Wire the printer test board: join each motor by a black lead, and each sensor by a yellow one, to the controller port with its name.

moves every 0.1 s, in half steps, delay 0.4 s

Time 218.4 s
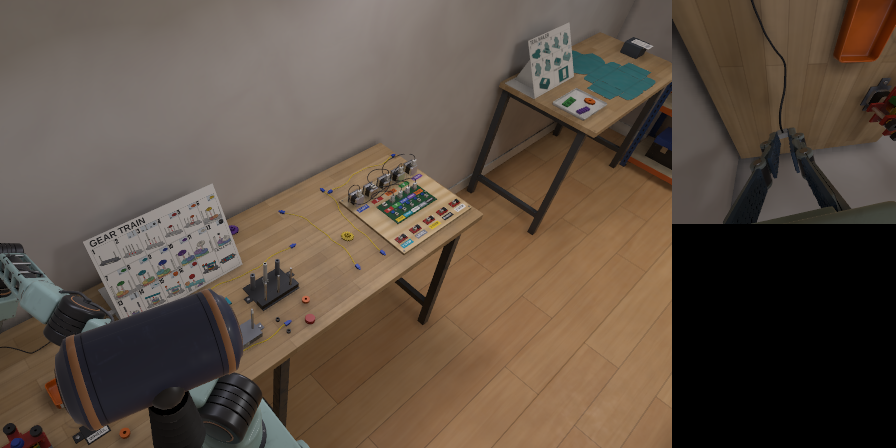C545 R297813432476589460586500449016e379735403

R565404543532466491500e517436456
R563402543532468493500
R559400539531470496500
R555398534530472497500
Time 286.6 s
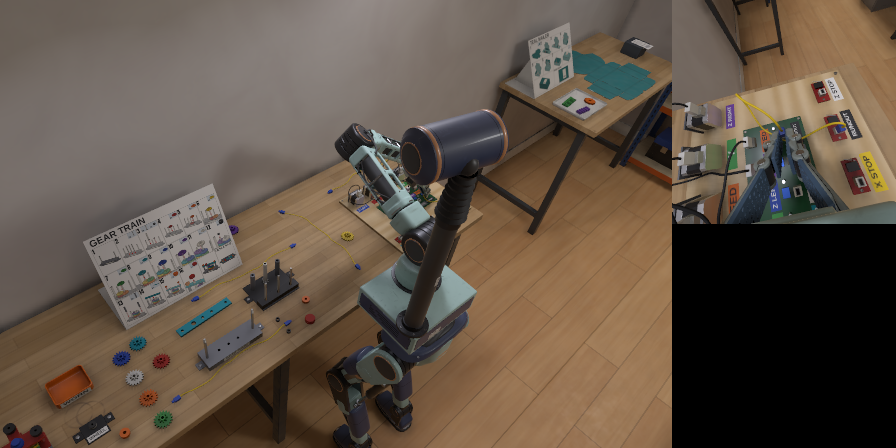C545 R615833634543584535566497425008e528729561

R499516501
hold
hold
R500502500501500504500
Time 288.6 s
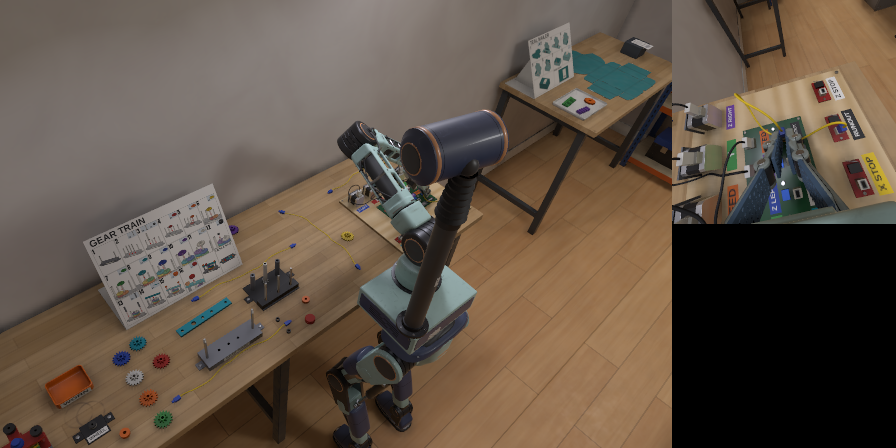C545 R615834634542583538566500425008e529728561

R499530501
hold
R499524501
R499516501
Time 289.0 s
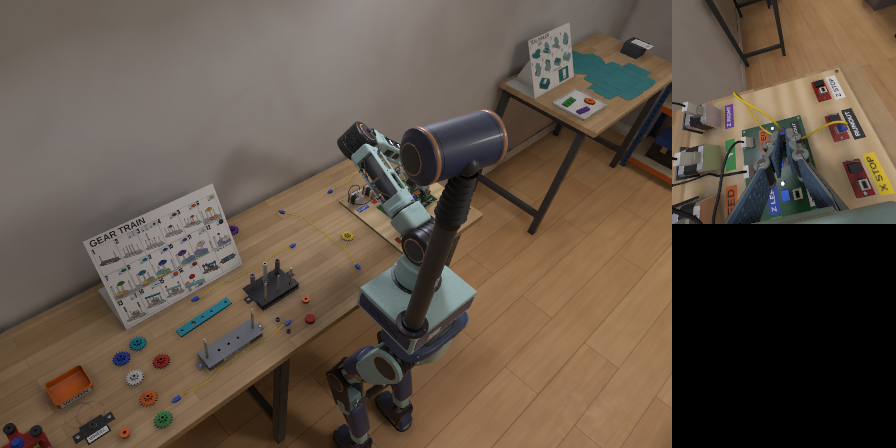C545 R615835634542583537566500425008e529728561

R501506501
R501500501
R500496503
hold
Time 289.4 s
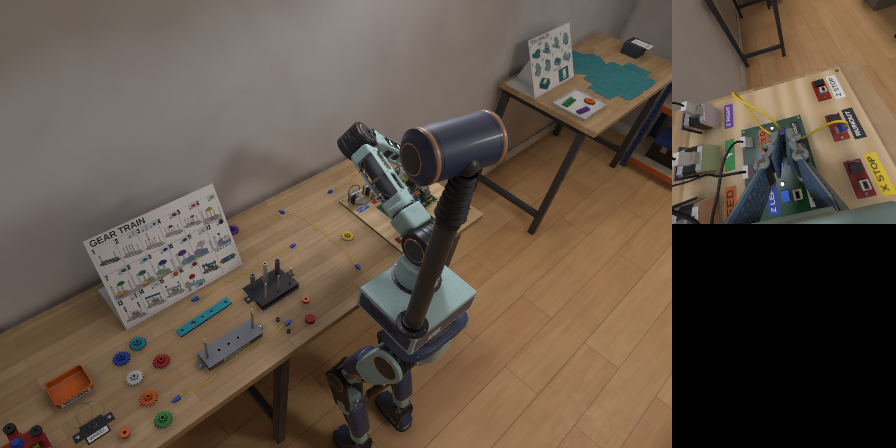C545 R615835634542583537566500425008e529728562

hold
R499508501e496510501
R499518501
R499526501
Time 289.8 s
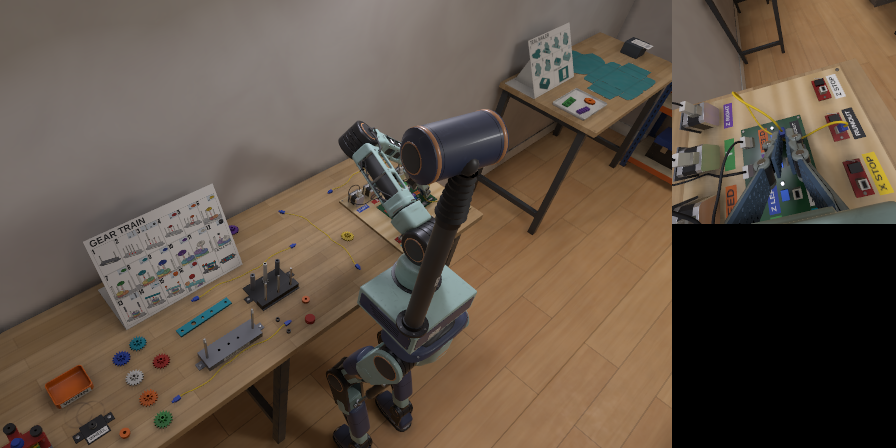C545 R615835634541584536566500425008e530728562

R499532501
R499534501
R499530501
R499518501
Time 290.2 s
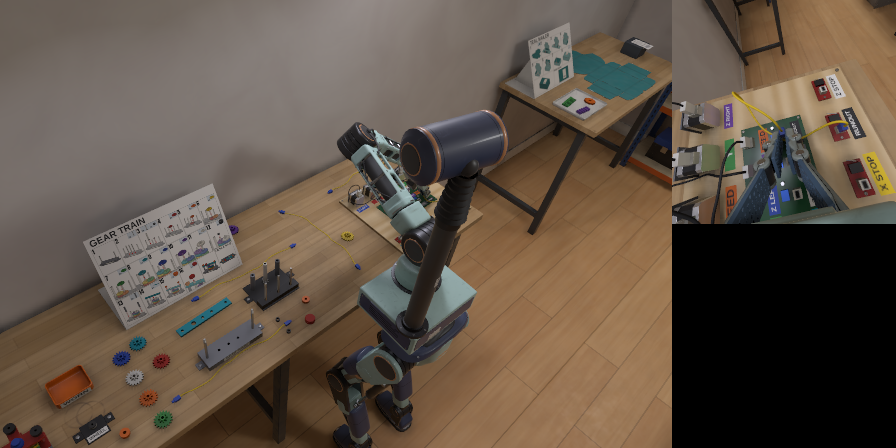C545 R615835634542583537566500425008e529729562

R500506503
R500500503
R500498503
R500498503
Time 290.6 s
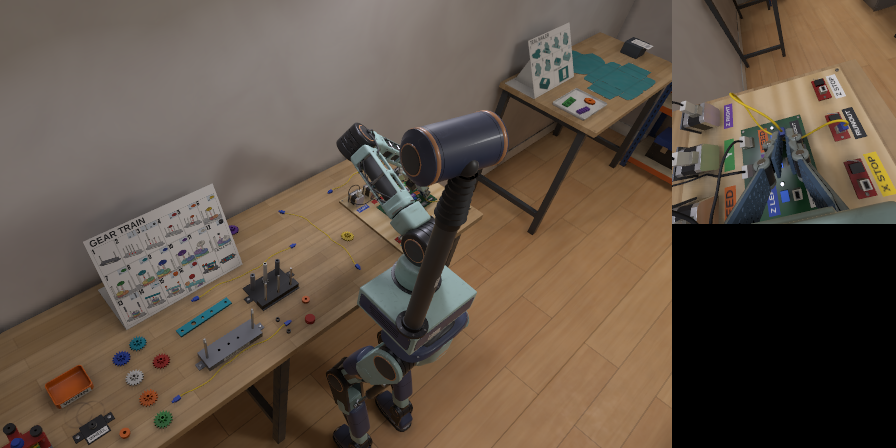C545 R615835634542582537566500425008e529729562

hold
hold
R500498503500500500510
R499500501
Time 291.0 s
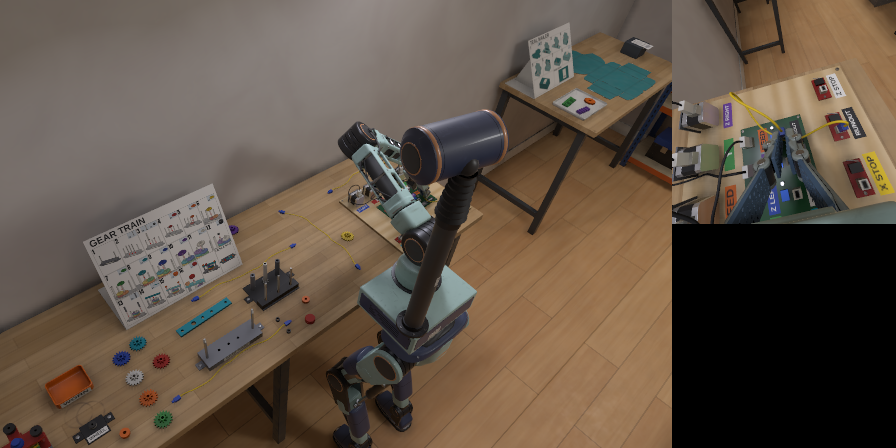C545 R615835634541584536566500425008e530729562

hold
hold
R498496494
R491492490
R480486480
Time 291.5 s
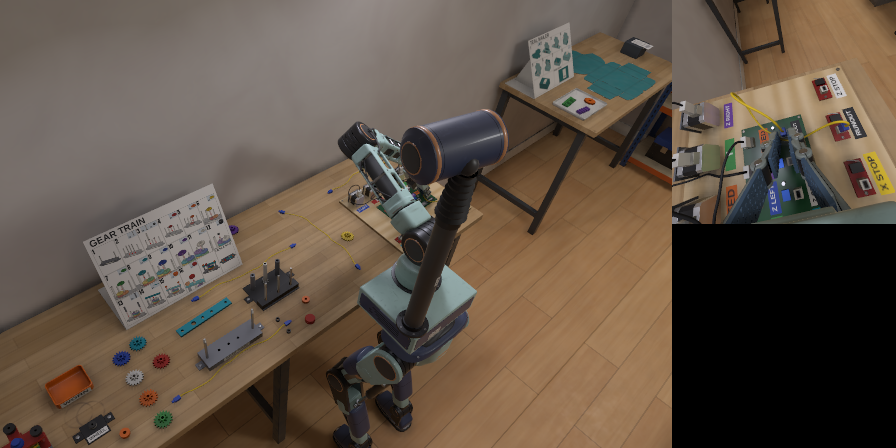C545 R615835634541584536566500425018e530729562

R470478473500500500514
R468464464497500503500
R468448459492500509500e477462459
R472434453488500513500e483454457
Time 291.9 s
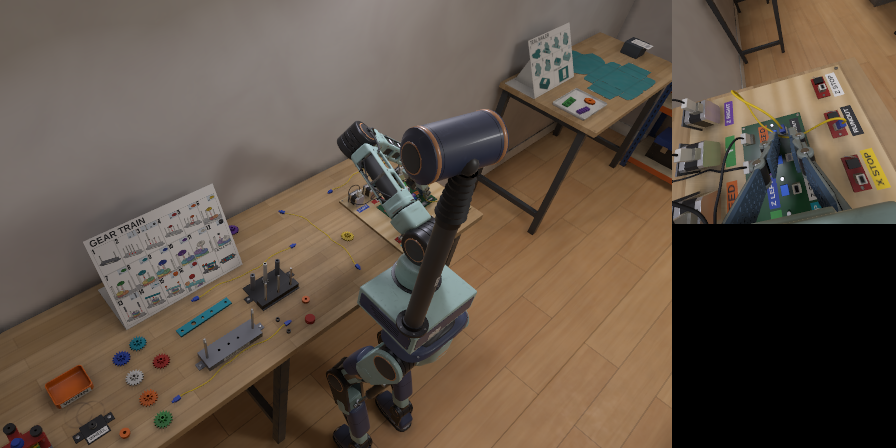C545 R614834633541584536566500425018e529727561

R470424449484500515500
R472418447484502515500
R475422450484502515500
R480440462487500512500
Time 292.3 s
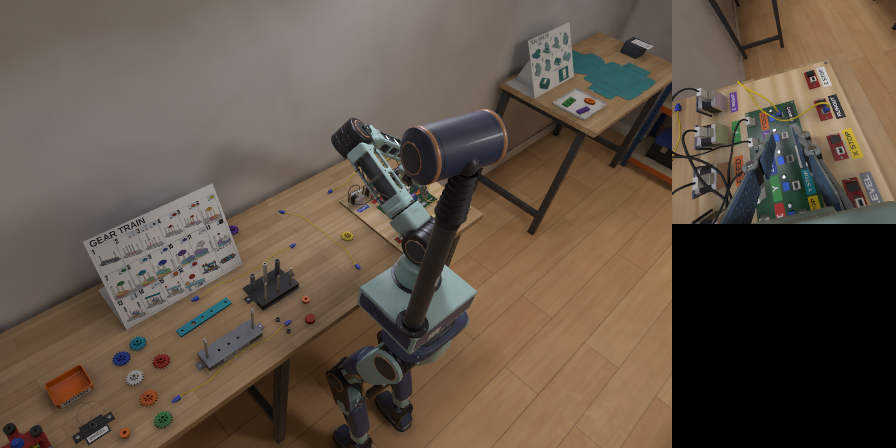C545 R606825625537587533567500425032e524720553

R487462474491500508500
R494482487e499494493
Re497504500
hold
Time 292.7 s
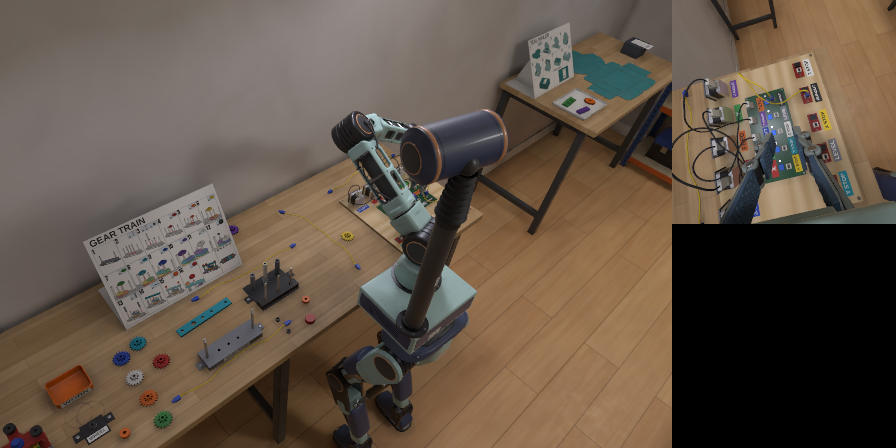C545 R600808614527593524566500425032e523708543

R501500501499500501500
hold
hold
R492502494497496503500
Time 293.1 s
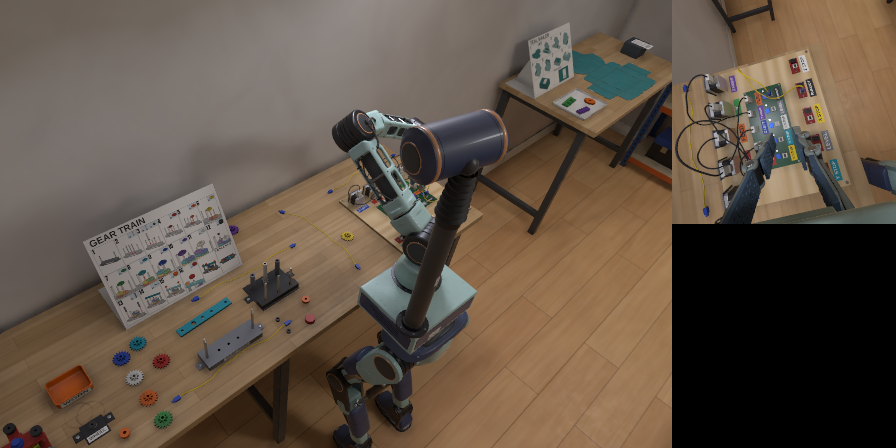C545 R599805612524595521566500425032e523705540

R482504489494492505500
R467508481488484513500
R453510472480474520500
R439512461472464522500e525482507
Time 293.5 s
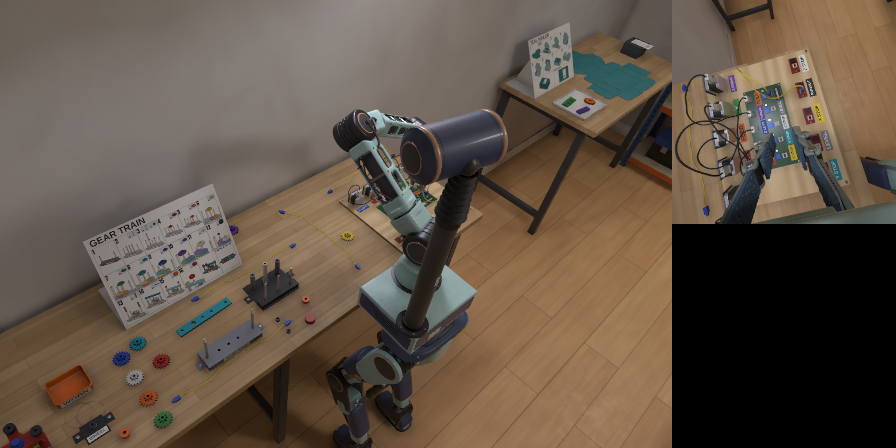C545 R599805612524595521566500425032e524705541

R426514450466458522500e519490510
R417518443463452522500e515496511
R419516439462450520500e508502509
R420516434462448515500e494510505
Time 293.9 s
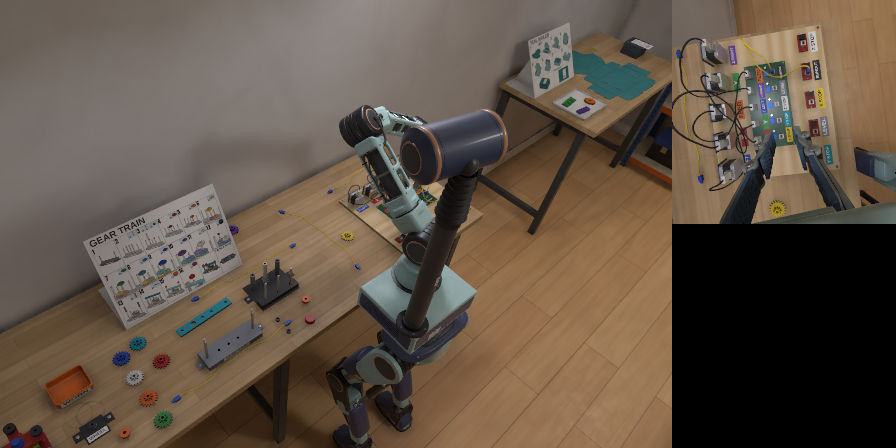C545 R591807607510599512577500436032e528701540

R422516433463446509500e482516500
R422516430463444506500e472520493
R425516430464446502500e464524487
R429514429466446498500e457526479
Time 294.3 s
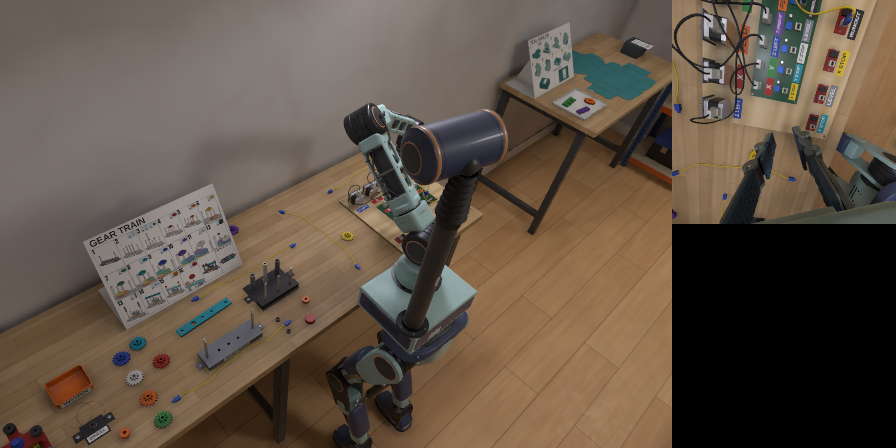C545 R573810595496599486595499467032e530700542

R429514426466444495500e451528472
R429514424466442492500e445532463
R433514425469444490500e446532454
R442518431475450487500e447534453
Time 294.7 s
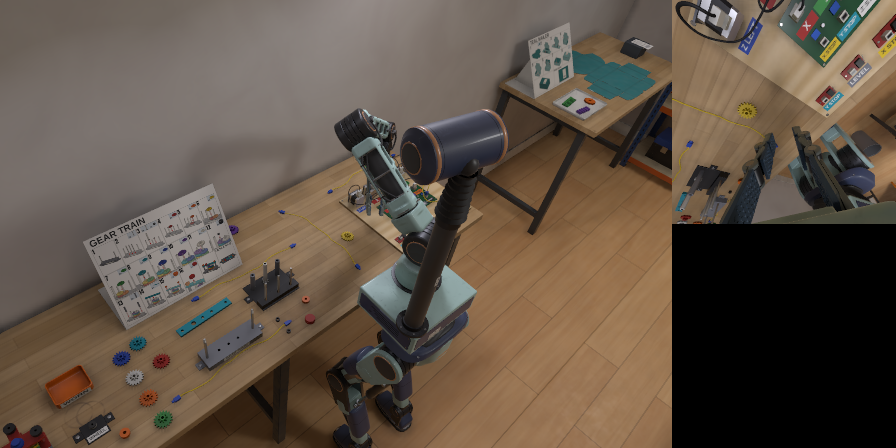C545 R554814578507590457599499513032e522705539

R454524442481458488500e454536458
R469534453485470492500e464536468
R481540466490480495500
R494540481495490497500
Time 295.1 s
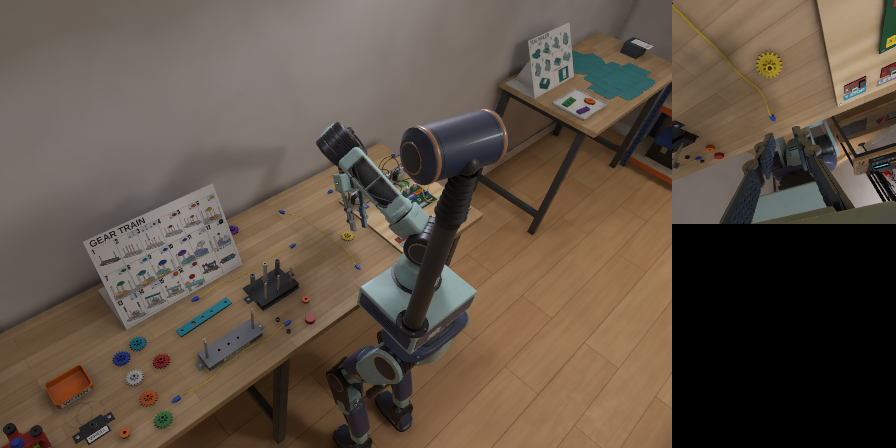C545 R540818563534577446585499553032e510712529

R501536489
R503526495
R503516497
R501508499
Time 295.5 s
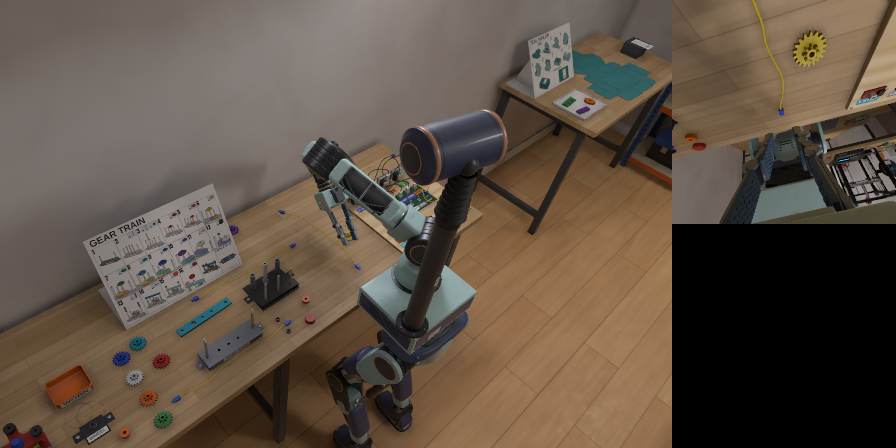C545 R535825556547571447575500566032e504718525

hold
hold
hold
hold
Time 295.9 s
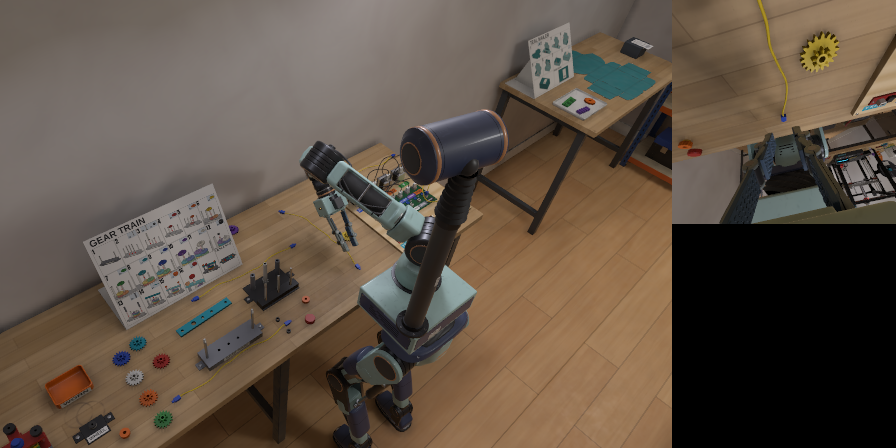C545 R535830555547570447575500567032e503722526

R506508495500504500500
R512518489500508500500
R522530480500514500500
R528540475500518500500
R528542475500516500500
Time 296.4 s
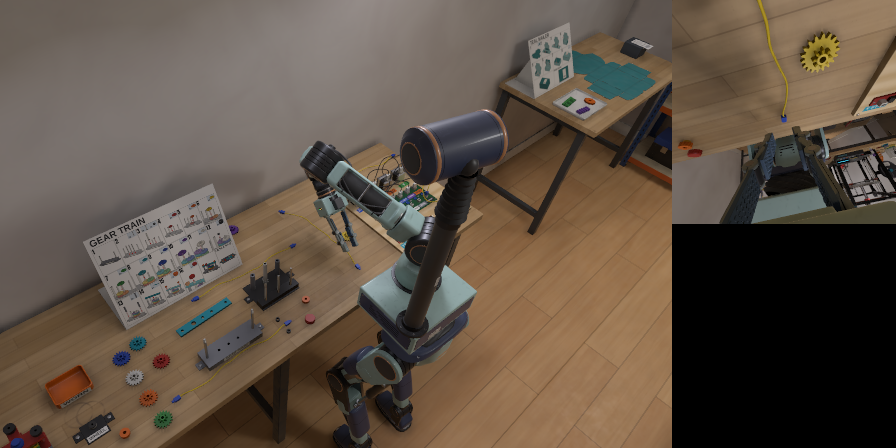C545 R535830554547571447575500566032e503722526

R524540479500510500500
R516532485500506500500e494520505
R510524491
R506516495
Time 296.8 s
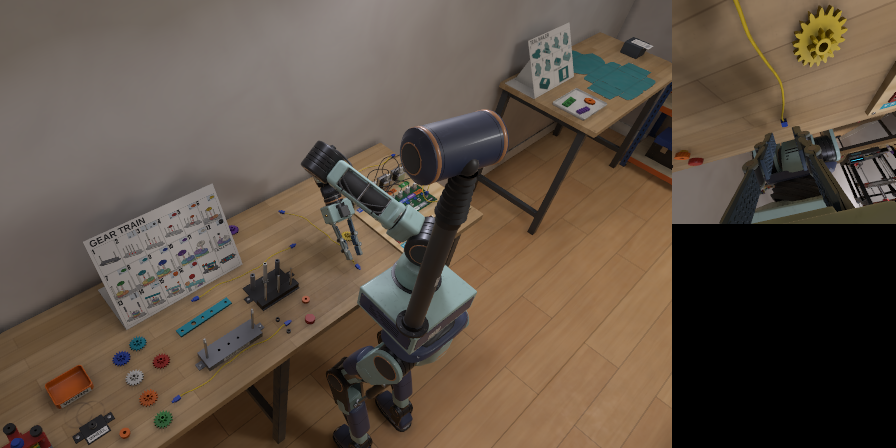C545 R540837550541571442582500558032e504724529

R503508497
R501508499
R501508499501500501468
hold
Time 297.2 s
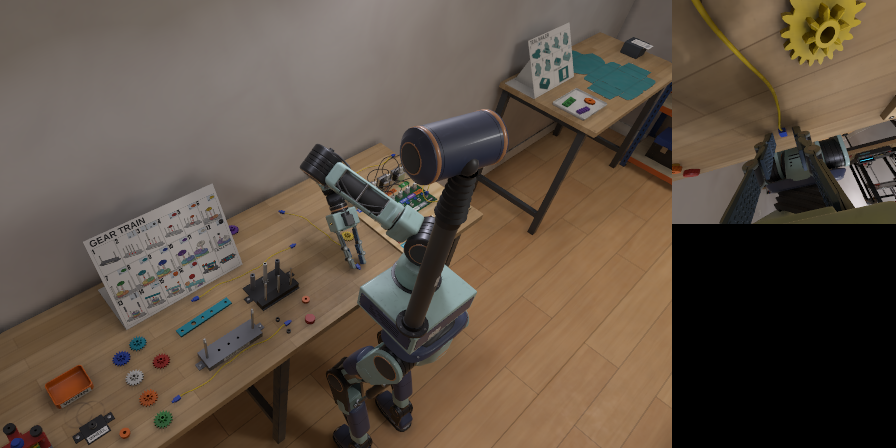C545 R544843547539570440584500554032e503728531

hold
hold
hold
hold
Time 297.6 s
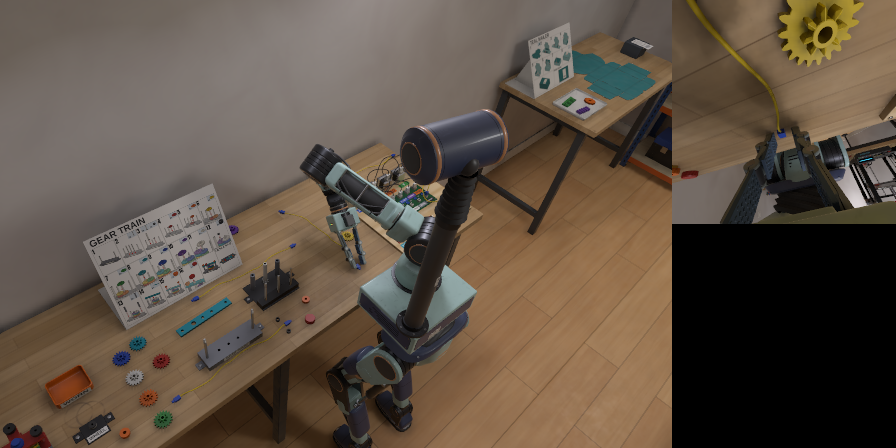C545 R544843547539571441584499555025e503728531

hold
hold
R497500500500500500500
R497494503
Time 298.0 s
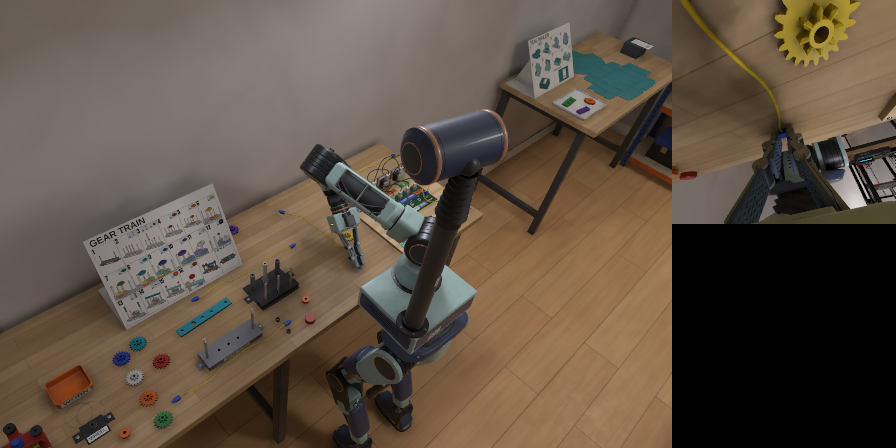C545 R545844547539571441584499555011e503728531

R497486505501498501500
R494478508
R487470512504498502500
R479464519505496503500
R472456525507494505500
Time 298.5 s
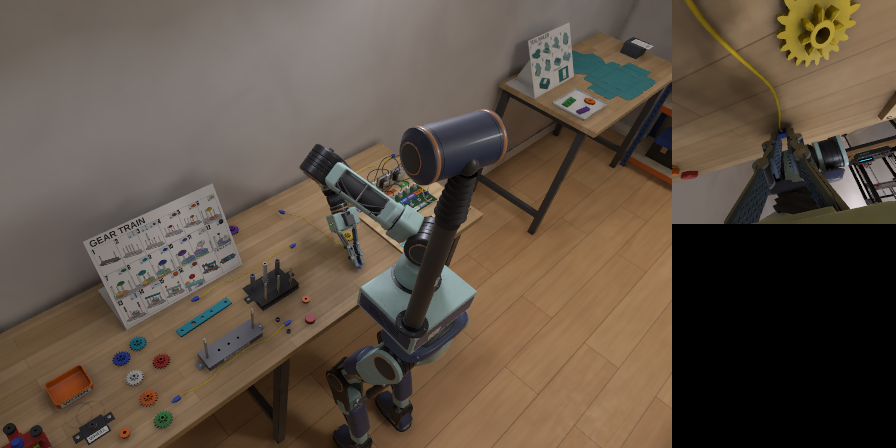C545 R544842548539571442583499555011e503727531

R464448529508494506500e507462475
R457440536512494508500e510456469
R451434541514492509500e513452470
R445426546513490512500e519450470
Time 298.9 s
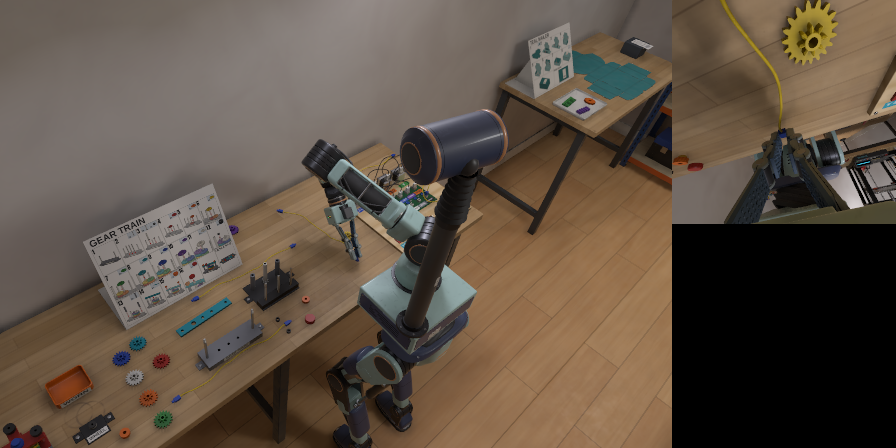C545 R541836551539574445582499557011e504722529

R439422552515488514500
R433418557517488517500
R427418560519486518500
R426420561519486518500e519466483
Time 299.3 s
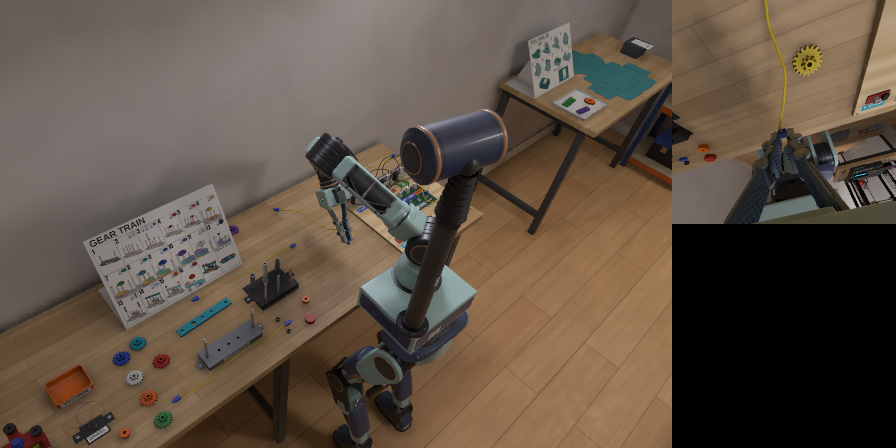C545 R529820560536582456578499562011e507710521

R426418561519486518500e518472487
R427418560517486519500e520474493
R428418561519486521500e523476498
R431416558518486524500e524476500
